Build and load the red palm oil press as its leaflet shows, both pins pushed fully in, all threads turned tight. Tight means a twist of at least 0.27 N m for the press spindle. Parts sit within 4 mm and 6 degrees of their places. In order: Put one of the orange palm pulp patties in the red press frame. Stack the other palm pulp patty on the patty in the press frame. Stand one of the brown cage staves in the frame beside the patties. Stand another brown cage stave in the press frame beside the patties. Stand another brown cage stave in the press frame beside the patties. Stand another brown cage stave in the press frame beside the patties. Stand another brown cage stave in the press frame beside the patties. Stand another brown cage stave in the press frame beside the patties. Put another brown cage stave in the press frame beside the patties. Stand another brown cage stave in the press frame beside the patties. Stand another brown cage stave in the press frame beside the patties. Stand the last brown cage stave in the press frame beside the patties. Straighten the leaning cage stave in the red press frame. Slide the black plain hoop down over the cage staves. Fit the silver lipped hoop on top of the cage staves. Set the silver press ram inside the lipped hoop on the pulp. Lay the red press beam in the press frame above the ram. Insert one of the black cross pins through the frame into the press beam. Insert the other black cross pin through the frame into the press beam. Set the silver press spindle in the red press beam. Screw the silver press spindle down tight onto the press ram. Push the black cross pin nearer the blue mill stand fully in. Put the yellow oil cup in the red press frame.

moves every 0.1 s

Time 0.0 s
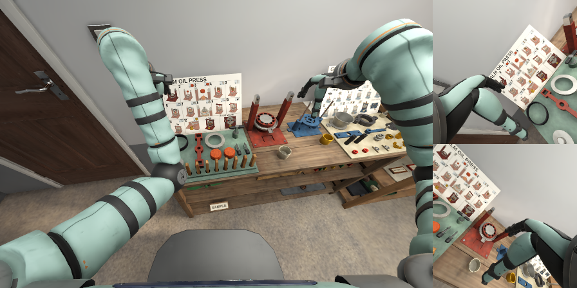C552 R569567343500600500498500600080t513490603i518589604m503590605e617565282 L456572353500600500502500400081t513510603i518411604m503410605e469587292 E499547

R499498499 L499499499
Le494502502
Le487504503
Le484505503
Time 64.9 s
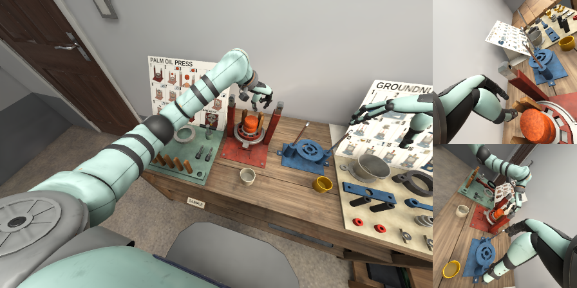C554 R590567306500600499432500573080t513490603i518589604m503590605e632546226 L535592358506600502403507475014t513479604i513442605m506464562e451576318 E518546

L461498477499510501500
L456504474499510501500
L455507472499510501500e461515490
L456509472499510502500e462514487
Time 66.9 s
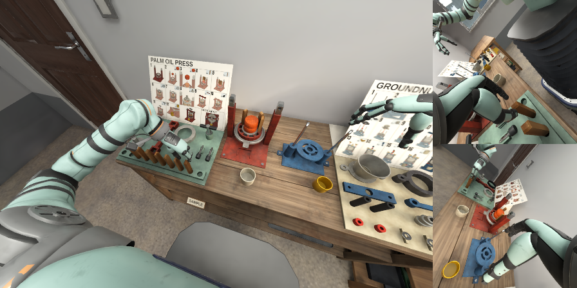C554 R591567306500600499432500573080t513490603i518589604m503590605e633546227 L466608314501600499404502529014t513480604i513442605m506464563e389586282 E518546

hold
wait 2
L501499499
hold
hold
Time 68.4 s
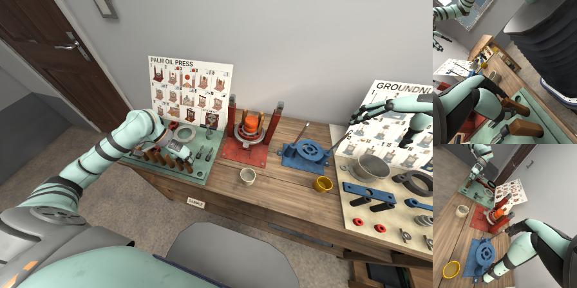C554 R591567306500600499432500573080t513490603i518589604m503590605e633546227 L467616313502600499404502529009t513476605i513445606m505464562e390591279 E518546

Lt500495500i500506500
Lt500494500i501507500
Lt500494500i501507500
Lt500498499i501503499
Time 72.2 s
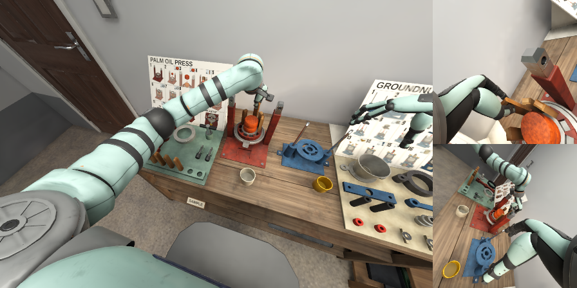C554 R590567306500600499432500573080t513490603i518589604m503590605e632546226 L536595367501600502442502418002t513471604i513452605m506462553e455571320 E518546

hold
hold
L498498499
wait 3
L500501498500498501500
L502504497500497501500
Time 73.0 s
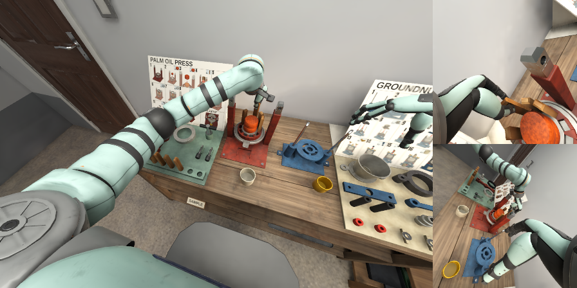C554 R590567306500600499432500573080t513490603i518589604m503590605e632546226 L536596366500600501444501417002t513471604i513452605m506462553e455571320 E518546

L501506497500498501500
L499508498
L499512499
L499513499
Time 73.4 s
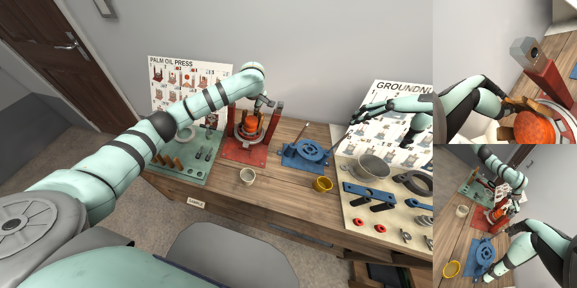C554 R590567306500600499432500573080t513490603i518589604m503590605e632546226 L537601366499600501445501417002t513471604i513452605m506462553e456573319 E518546

L498508499
Lt502490497i501509497m500500499
hold
hold
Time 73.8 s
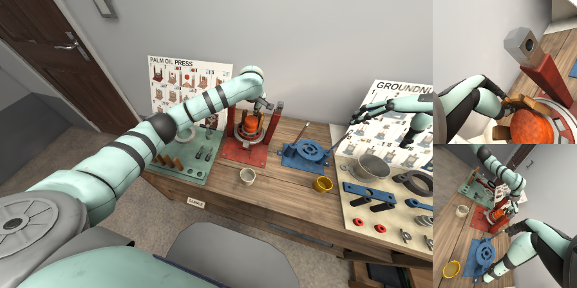C554 R590567306500600499432500573080t513490603i518589604m503590605e632546226 L536603366499600501445501417002t513471604i513451605m506462553e456574318 E518546

Lt501495499i501504499
Lt499500500i500501500m500500501
Lt500501500i500499500
Lt500502500i500499500
Lt500502500i500498500
Lt500503500i500497500
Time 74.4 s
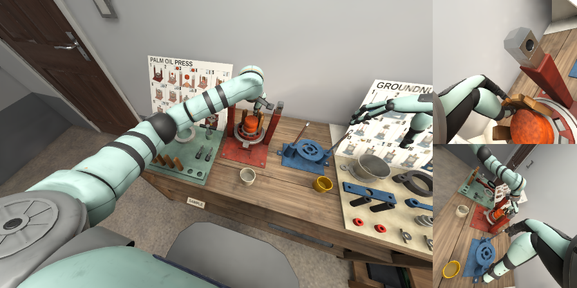C554 R590567306500600499432500573080t513490603i518589604m503590605e632546226 L536603366499600501445501417006t513474605i513449606m506462553e456574318 E518546

Lt500504500i500495500m500500502
Lm500499504
Lm500500504
hold
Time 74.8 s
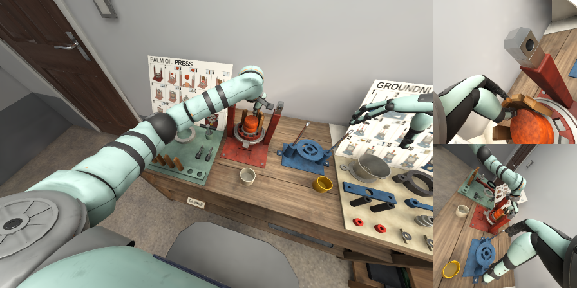C554 R590567306500600499432500573080t513490603i518589604m503590605e632546226 L536603366499600501445501417011t513477605i513445606m506462557e456574318 E518546

Lm500502504
hold
L499491499m500501503
L499479499
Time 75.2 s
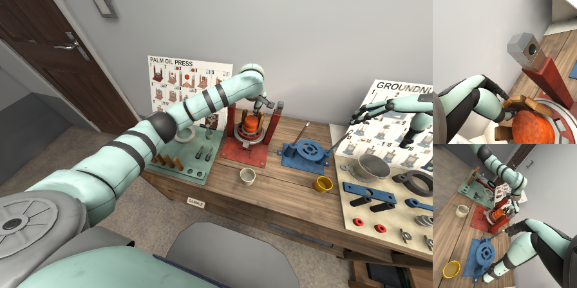C554 R590567306500600499432500573080t513490603i518589604m503590605e632546226 L537600366499600501445501417011t513478605i513444606m506464561e456573319 E518546

L497473498500502500500t500502500i500497500m499500502
L493475495499506500500
L484481490499511499500
L473488483499516499500
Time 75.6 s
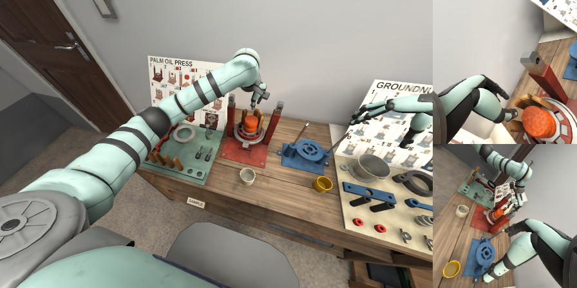C554 R590567306500600499432500573080t513490603i518589604m503590605e632546226 L532591363500600501435501424014t513479605i513442606m505464562e451570320 E518546

L464496478498519499500i499500500m500499500
L459502475498519499500
L457505473498519500500
L456507473497519500500
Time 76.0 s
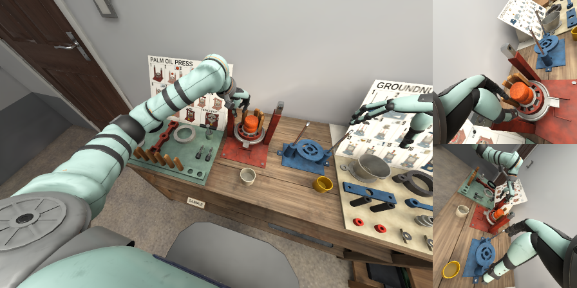C554 R590567306500600499432500573080t513490603i518589604m503590605e633546226 L514593351501600499416501446014t513479605i513442606m505463562e432575318 E518546

L456508474497519500500
L456509475497519500500e460510481
L456510475497519500500
L456510475498518500500
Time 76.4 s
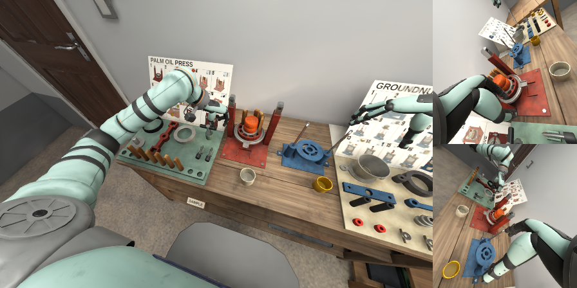C554 R591567306500600500432500573080t513490603i518589604m503590605e633546226 L498596342501600497405500469014t513479605i513442606m505463562e413579309 E518546

L456510475498518500500
L457510475497518500500
L457510475497518500500e469501475
L456511476498518500500e471501473
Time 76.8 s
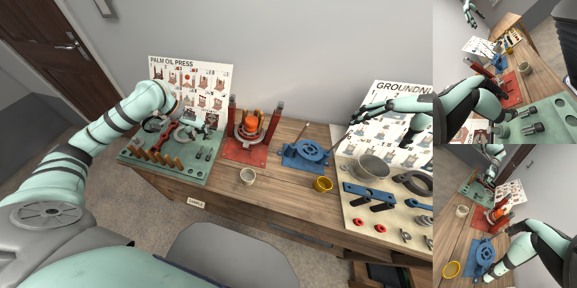C554 R591567306500600499432500573080t513490603i518589604m503590605e633546226 L477602329501600494400501500014t513479605i513442606m505463562e397579297 E518546

L456511475498519500500e473498473
L457511475497518500500
L462511477497516500500
L470509482498513500500
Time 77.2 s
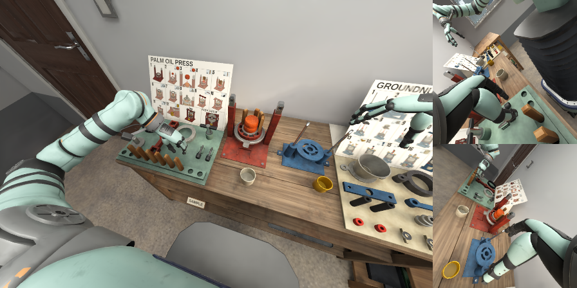C554 R591567306500600499432500573080t513490603i518589604m503590605e633546227 L459606319500600492403502525014t513479605i513442606m505463562e385578285 E518546

L481506488499508501500
L492503494499504501500
L498500498
hold
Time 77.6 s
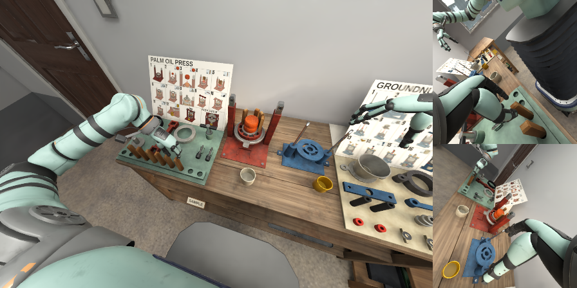C554 R591567306500600499432500573080t513490603i518589604m503590605e633546227 L456608317499600491405502530014t513479605i513442606m505463562e383576282 E518546

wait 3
L500499499
hold
L501499499
hold
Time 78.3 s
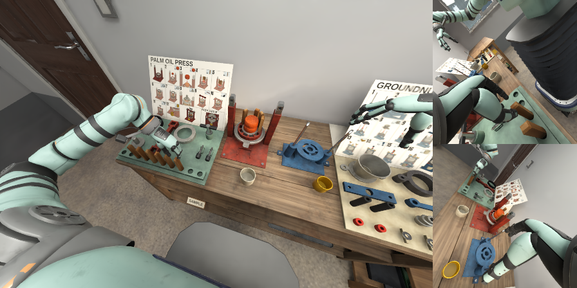C554 R591567306500600499432500573080t513490603i518589604m503590605e633546227 L456608317499600491405502530014t513479605i513442606m505463562e383576282 E518546

hold
L499499499
L499500499t500498500i500503500
L500507498i500502500
L501514498
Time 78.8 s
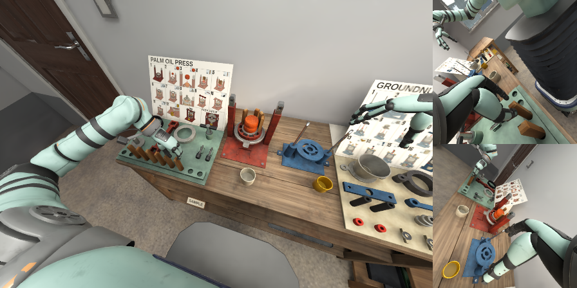C554 R591567306500600499432500573080t513490603i518589604m503590605e633546227 L456611317499600491405502530012t513478605i513443606m505463562e383578281 E518546

L501516498
L500514498t499497500i500505500
L500508499t500495500i501507500
L500502499t500495500i501507500
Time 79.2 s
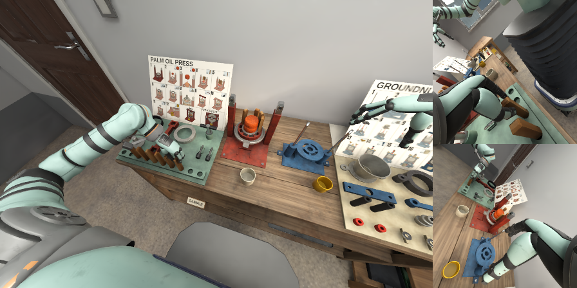C554 R591567306500600499432500573080t513490603i518589604m503590605e633546227 L457616316499600491405502530007t513475605i513448606m505463562e384581280 E518546

Lt500495500i501507500
Lt500495500i501507500
Lt500499499i500503499
Lt501495498i501507497m500500499
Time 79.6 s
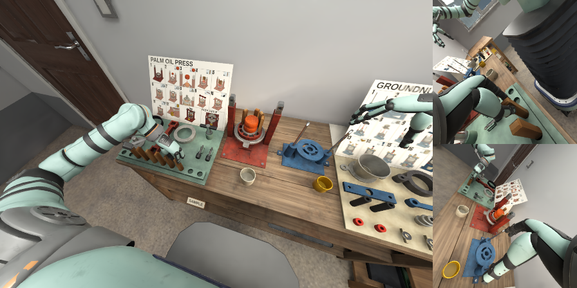C554 R591567306500600499432500573080t513490603i518589604m503590605e633546227 L457616316499600491405502530003t513473605i514452607m505463562e384581280 E518546

Lt501491496i501511495m500500497
L500497499t501488496
L500486499t501487496i502510496m500500497e500496503
L501475500501498500500t501489497m500500497
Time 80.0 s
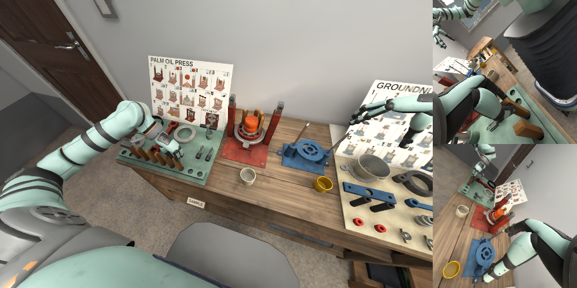C554 R591567306500600499432500573080t513490603i518589604m503590605e633546227 L457612316499600491404502530002t513472604i514452606m505463559e384581280 E518546

L507471503501490500500
L515471508500481500500m500500497
L526472515499475500500
L535473521500472500500e514495525
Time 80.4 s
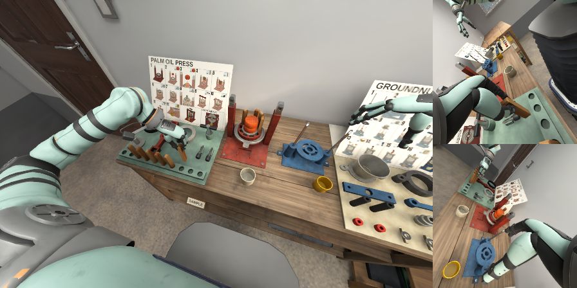C554 R591567307500600499432500573080t513490603i518589604m503590605e633546227 L466600322501600491400501499002t513472604i514452606m505463556e384575286 E518546

L541475523501471499500m500500498e521497530
L543477524501470499500e525495533
L543478524501470499500e530495534
L544478524501471499500m500499498
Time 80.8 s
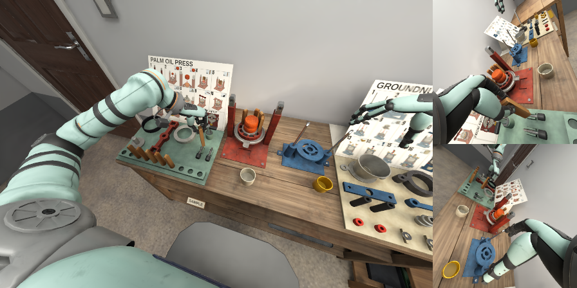C554 R591567306500600499432500573080t513490603i518589604m503590605e633546227 L485591333504600493411500455002t513472604i514452606m505463554e395572300 E518546

L544479525501471499500
L544480525501471499500
L544480525501471499500
L544480526502471499500e554486527
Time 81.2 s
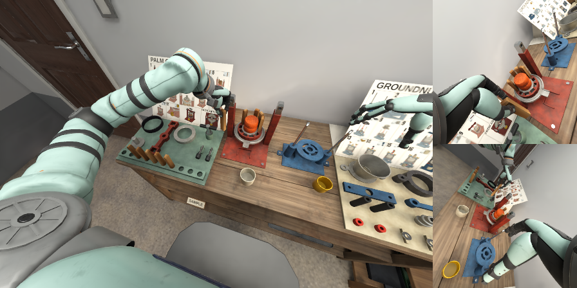C554 R591567306500600499432500573080t513490603i518589604m503590605e633546226 L504582345507600495438500421002t513472604i514452606m505462553e414565316 E518546

L543481527502471499500e558485523
L542482528501471500500e559481518
L540485531502470500500
L537489532502471500500
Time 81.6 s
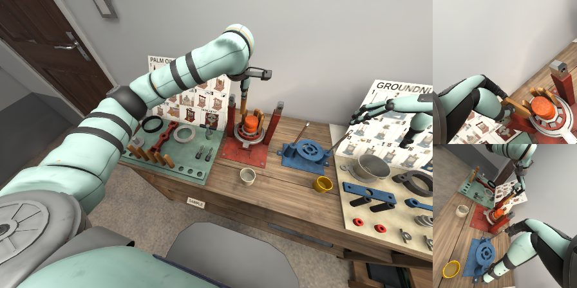C554 R590567306500600499432500573080t513490603i518589604m503590605e632546226 L522576360508600499479501402002t513472604i514452606m505462553e440556324 E518546

L530495528502475500500
L521500521502482500500
L510501511502490499500
hold
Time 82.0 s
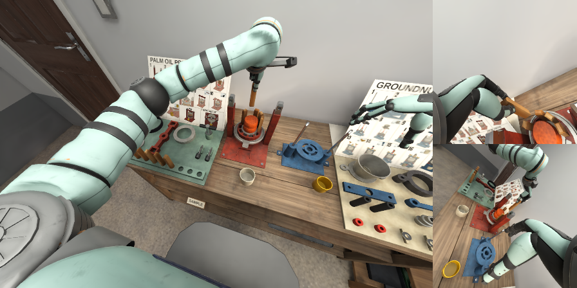C554 R590567306500600499432500573080t513490603i518589604m503590605e632546226 L530576368509600502501502400002t513472604i514452606m505462553e456552324 E518546

hold
Lt503490497
hold
hold
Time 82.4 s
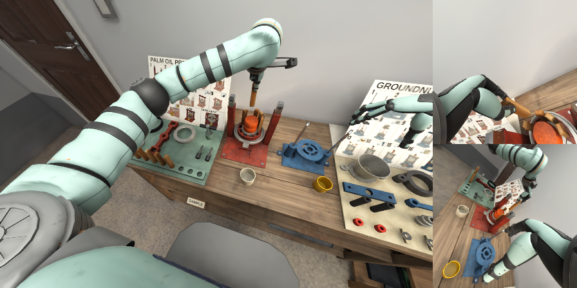C554 R590567306500600499432500573080t513490603i518589604m503590605e632546226 L530576368509600503502502400002t514472604i514452606m505462553e456552324 E518546

L500500500500496502500
L500504500500492503500
L500513499
L499522499
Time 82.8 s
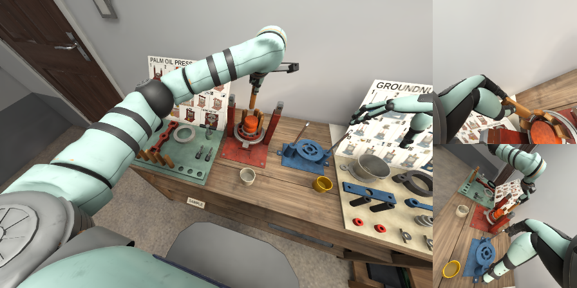C554 R590567306500600499432500573080t513490603i518589604m503590605e632546226 L530581368506600503509502400002t514472604i514452606m505462553e459553323 E518546

L498529499
L498532499
L499528500
L499523499
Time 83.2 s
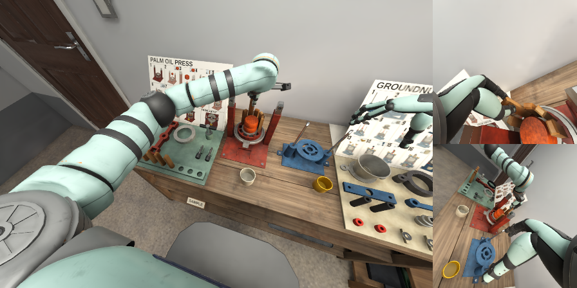C554 R590567306500600499432500573080t513490603i518589604m503590605e632546226 L531594368506600503509502400002t514472604i514452606m505462553e458560322 E518546

L498518498
L499512499t500489497
L499512499
L498513499
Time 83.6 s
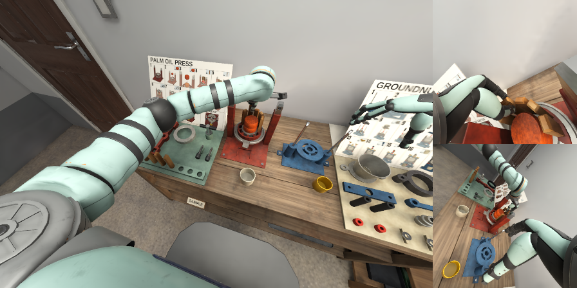C554 R590567306500600499432500573080t513490603i518589604m503590605e632546226 L531601368506600503508502400002t513472604i514452606m505462553e458564321 E518546

L498508500
hold
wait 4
L498498499
hold
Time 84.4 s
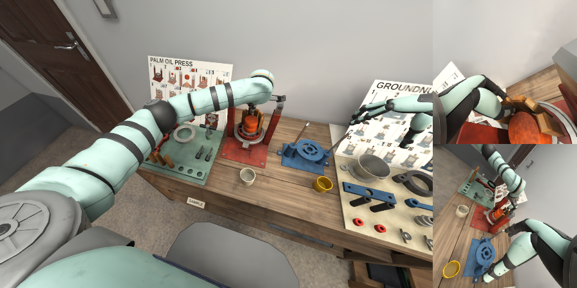C554 R590567306500600499432500573080t513490603i518589604m503590605e632546226 L530603368506600503508502400002t513472604i514452606m505462553e457565321 E518546

L498498499
hold
hold
hold
L499498499e504509496
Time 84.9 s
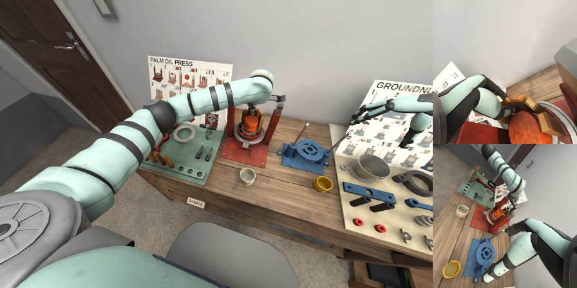C554 R590567306500600499432500573080t513490603i518589604m503590605e632546226 L530603368506600503509502400002t513472604i514452606m505462553e457565321 E518546

Le507519492
Le508523490
Le508520491
hold
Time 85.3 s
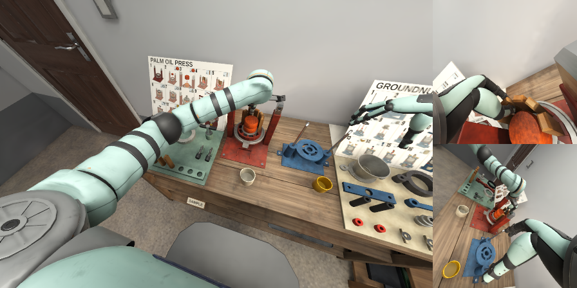C554 R590567306500600499432500573080t513490603i518589604m503590605e632546226 L530603368506600503508502400002t513472604i514452606m505462553e460574318 E518546

hold
hold
Lt501493498i500508497
Lt500498500i500502500
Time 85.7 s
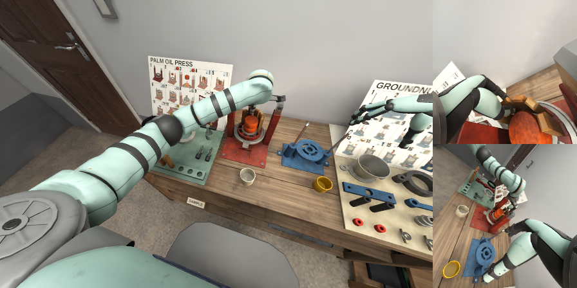C554 R590567306500600499432500573080t513490603i518589604m503590605e632546226 L530603368506600503509502400002t513472604i514452606m505462553e460575317 E518546

Lt500501500i500499500
Lt500501500i501499500
Lt500502500i500498500
Lt500502500i500498500
Lt500506500i499493500m500500502
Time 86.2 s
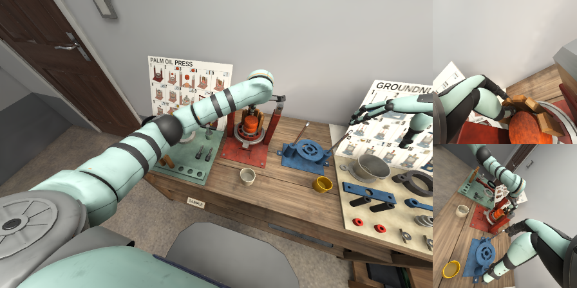C554 R590567306500600499432500573080t513490603i518589604m503590605e632546226 L530603368506600503509503400006t513474605i514449606m505462553e460574317 E518546

Lt500504500i499494499m500501506
Lt500502500m500501504
Lm500501506
L498494499m500499503
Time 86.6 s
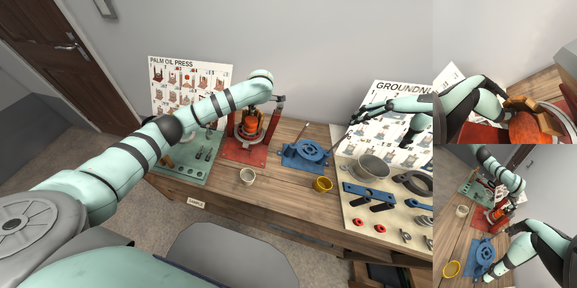C554 R590567306500600499432500573080t513490603i518589604m503590605e632546226 L530603368506600503509503400012t513478605i513444605m505463558e460574317 E518546

L497482498m500500502
L496472496t500504500i500497500m500500502
L493471491500501501500t500505500i500496500
L489475484500502502500
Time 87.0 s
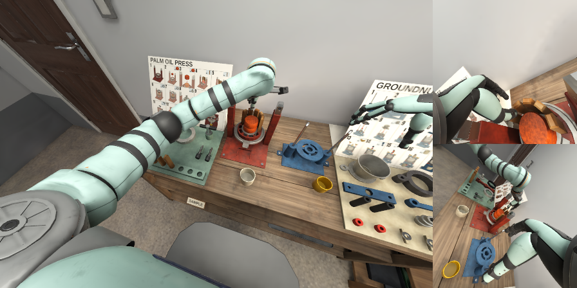C554 R590567306500600499432500573080t513490603i518589604m503590605e632546226 L529593366505600503508503400015t513480605i513441605m505463561e460572318 E518546

L481481472500503503500m500500501
L474487463500504503500m500500501
L468493461500504503500e470504502
L463497465500504504500e457485509
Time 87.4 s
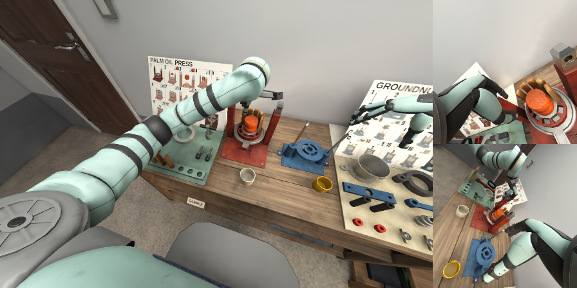C554 R590567306500600499432500573080t513490603i518589604m503590605e632546226 L518588352502600504502504400019t513482605i513439605m505463562e450575319 E518546

L456503474499504504500e448475509
L450506484498504504500e446483502
L448508491498504504500
L447509496499504504500
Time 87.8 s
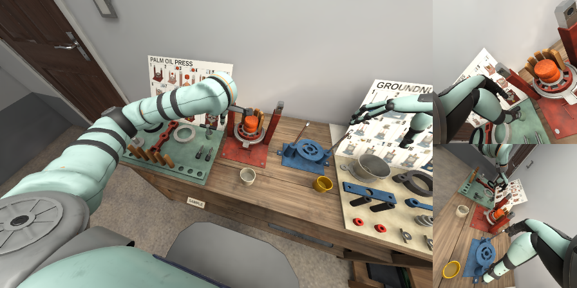C554 R590567306499600499432500573080t513490603i518589604m503590605e633546226 L498590344497600505495504400019t513482605i513439605m505463562e426569319 E518546

L447509499499504504500
L447509500499504504500e451508474
L448509500500503503500e453507470
L448509500500503503500e456509466
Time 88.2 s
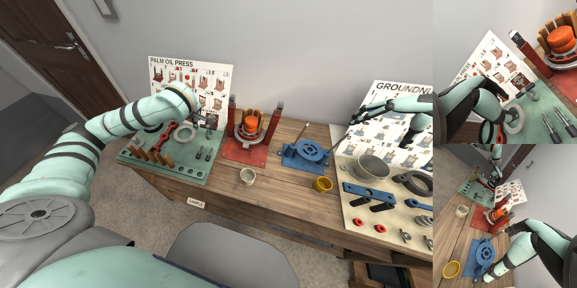C554 R591567306500600500432500573080t513490603i518589604m503590605e633546226 L475595344493600505489504401019t513482605i513439605m505463562e404573307 E518546

L448509500500504503500e458505463
L448509500500504503500e458497461
L448509500500503504500
L448509498501503504500
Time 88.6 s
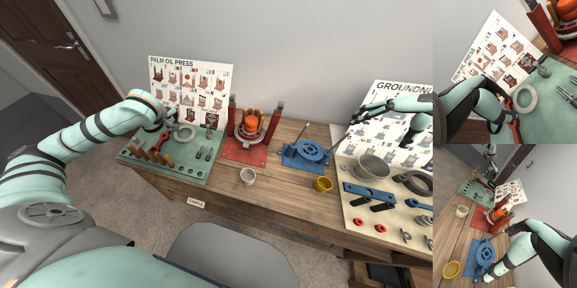C554 R591567306500600499432500573080t513490603i518589604m503590605e633546226 L455598344490599505483503401019t513482605i513439605m505463562e385571289 E518546

L449508495501504503500e469487455
L449508492500504503500e475491454
L449509489500503504500
L450509485500503504500
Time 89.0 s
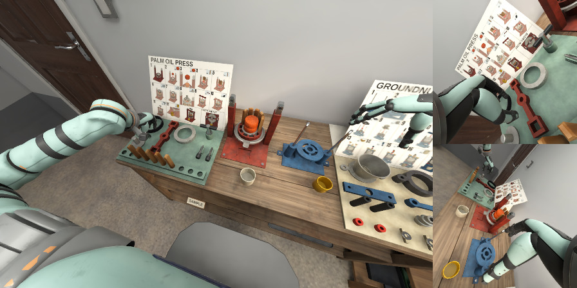C554 R591567306500600500432500573080t513490603i518589604m503590605e633546227 L429603341485599507476503403019t513482605i513439605m505463562e373567267 E518546

L451508482500503503500
L455508481500503503500
L463508484500503503500e499511462
L473506488
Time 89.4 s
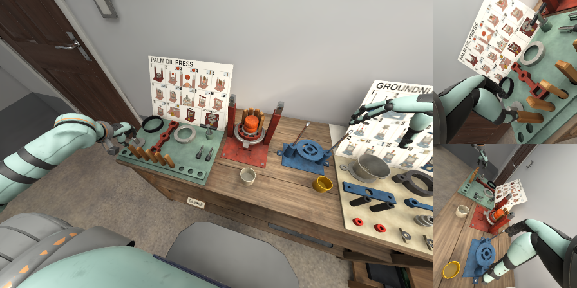C554 R591567307500600499432500573080t513490603i518589604m503590605e633546227 L410607334482598508471503404019t513482605i513439605m505463562e370570246 E518546

L487503493500500502500
hold
hold
hold
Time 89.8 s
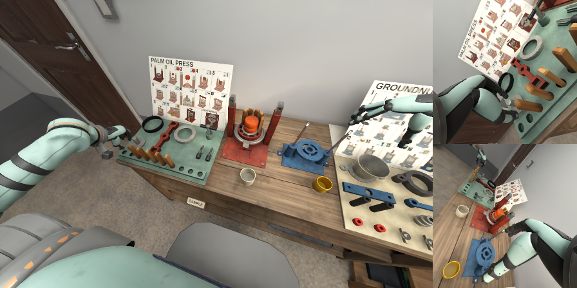C554 R591568307500600499432500573080t513490603i518589604m503590605e633547227 L406608332480598508471502404019t513482605i513439605m505463562e370571243 E518546

hold
hold
hold
hold
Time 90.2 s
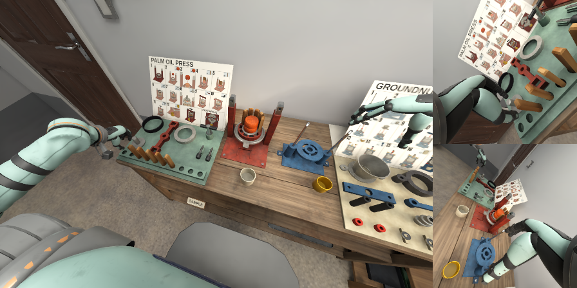C554 R591567307500600499432500573080t513490603i518589604m503590605e633547227 L406608332480598508471502404019t513482605i513439605m505463562e370571243 E518546

L502499499
hold
hold
L501500499500500499500t500498500i500501500
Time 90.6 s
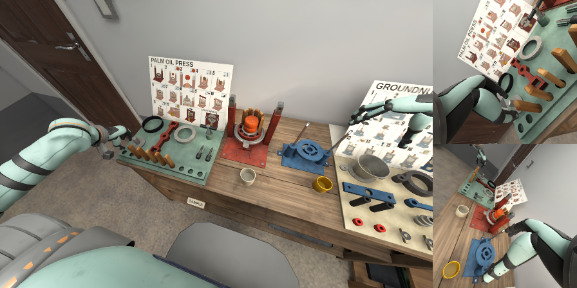C554 R591568307500600499432500573080t513490603i518589604m503590605e633546227 L407608332480598508471502404019t513482605i513439605m505463562e370571243 E518546

L503503498499501499500t500496500i500502500
L502508498t500492499i500507499m500500499
L501513499t500499500i500501500m500500501
L500514499
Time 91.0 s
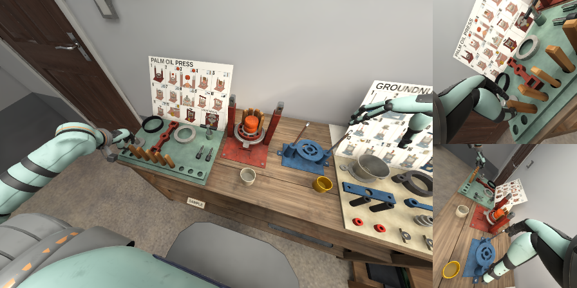C554 R591568307500600499432500573080t513490603i518589604m503590605e633546227 L408613332481598507470501405012t513478604i513443605m505463562e371573243 E518546

L500513499t500503500m500500501
L500508499t500502500
hold
hold
Lt500497500i499502500
